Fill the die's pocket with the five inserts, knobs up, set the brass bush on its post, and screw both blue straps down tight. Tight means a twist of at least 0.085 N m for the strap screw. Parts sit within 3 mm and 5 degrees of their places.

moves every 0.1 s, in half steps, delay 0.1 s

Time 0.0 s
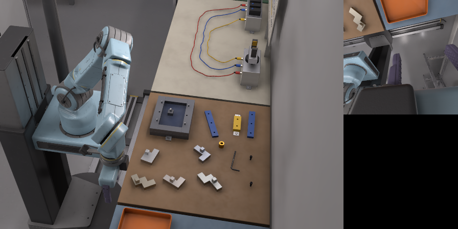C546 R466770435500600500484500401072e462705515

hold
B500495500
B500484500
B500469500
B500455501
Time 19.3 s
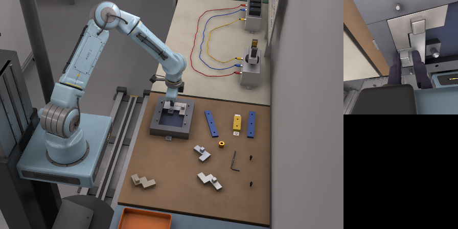C546 R510824580500600500483499401022e446723585

R499498501
R500494503
R501490504
R501486501
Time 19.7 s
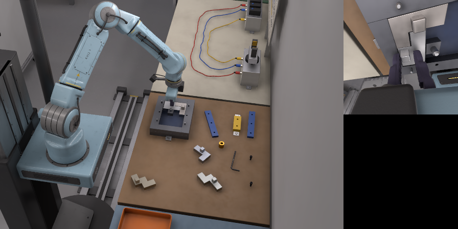C546 R510823580499600499483499401022e445723585

R502480493500498500500
R509472471500494500500
R520472444501488499503
R531484418500484500500
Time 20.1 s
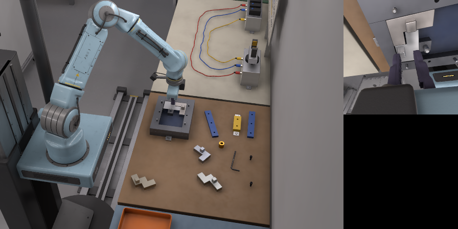C546 R513818574500600500488500401025e447718580

R538496399500480500500
R542500388500476500500e558488442
R540498386500476500500e557492441
R542500388499476499500e556494437
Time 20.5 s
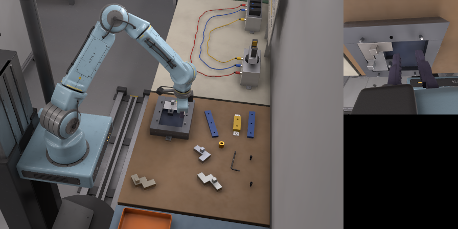C546 R520817554500600500503500400025e456716571

R543500386499476499500e555498432
R543498386500476500500e553500431
R543498386500476500500e554504428
R543500386500478500500e551506428
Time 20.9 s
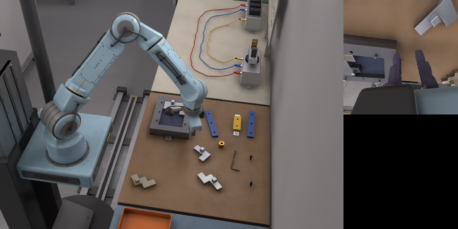C546 R530817526500600500523500403025e471715552

R542500388499478499500e548510425
R543500386500476497500e547514423
R542504388500476500500
R540512389500478500500
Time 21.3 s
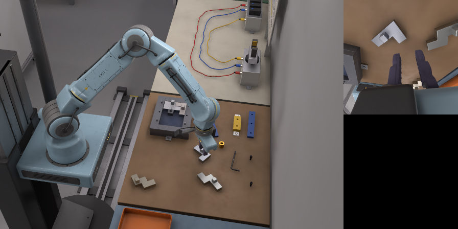C546 R538817504501600500538500408025e479717540

R538522396500478500500
R530528417499482499500
R521530446499490499500
R511520474501496499500
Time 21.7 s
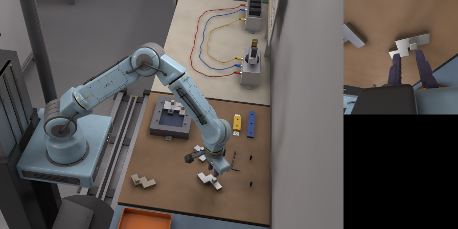C546 R546823483500600500552500414025e489726522

R503510492501498499500
R500504500
hold
hold
